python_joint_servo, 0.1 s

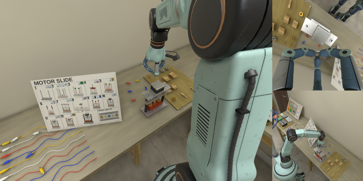R joints 25 10 99 3 64 -116, 412 -184 271, -1 0 -100, -1 100 0, 14, tips 0 -16 132, 13 7 132, -12 7 132. Torso joints 278. Base. Camera 39 167 696, 56 -37 -74, -55 -84 0
arm.servo_j([0.428, 0.179, 1.719, 0.058, 1.125, -2.027])
arm.gripper.move(0.014)
arm.move_thumb(0.000, -0.016, 0.132)
arm.move_index(0.013, 0.007, 0.132)
arm.move_middle(-0.012, 0.007, 0.132)
torso.move(0.278)
base.move(0.000, 0.000, 0.000)

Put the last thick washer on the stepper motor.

arm.servo_j([0.515, 0.200, 1.753, 0.070, 1.078, -2.122])
arm.gripper.move(0.000)
arm.move_thumb(0.000, -0.007, 0.126)
arm.move_index(0.000, -0.001, 0.122)
arm.move_middle(-0.001, 0.000, 0.123)
